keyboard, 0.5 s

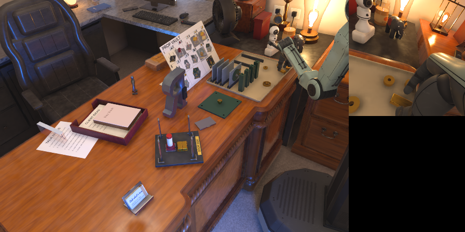R 587 944 1507, -14 97 20, 82 0 58, 16, tips 19 32 148, 20 81 150, 8 52 89, -13 48 79. Base. Camera 983, -5 65 76, 100 8 0

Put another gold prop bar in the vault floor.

> f17 x4 thumb 0 3 0 index 0 -4 0
